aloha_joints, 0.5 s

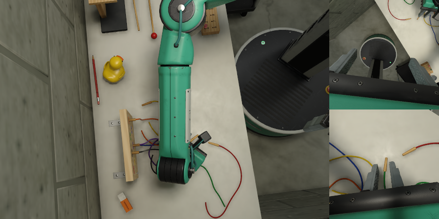R joints 73 26 -94 62 -81 97 35, 614 -207 47, -50 -1 -87, -3 100 0, 23. L joints 110 19 -85 100 -70 97 -97, 501 -2 424, 0 0 -100, 0 -100 0, 110. Torso joints 669. Camera 713 -233 964, -13 -11 -99, -62 79 -1
[1.915, 0.328, -1.490, 1.740, -1.218, 1.699, -1.693, 1.00, 1.279, 0.451, -1.643, 1.083, -1.412, 1.697, 0.611, 0.21, 0.669]

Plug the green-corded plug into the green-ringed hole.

[1.914, 0.328, -1.491, 1.740, -1.218, 1.699, -1.693, 1.00, 1.238, 0.411, -1.656, 0.999, -1.431, 1.666, 0.565, 0.21, 0.669]
